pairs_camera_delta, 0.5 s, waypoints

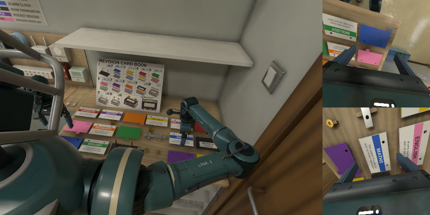R 110 144 828, -7 76 65, 12 -64 76, 110. L -473 76 731, -6 75 65, -99 -10 3, 110. Base. Camera 700, 6 -76 -65

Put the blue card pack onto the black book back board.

R: position x=-1 y=+6 z=+7 rotation rx=+0.0 ry=+0.2 rz=+0.0 grip=-22 | L: position x=+0 y=+0 z=+0 | base forward=+0 left=+0 turn_left=+0.0
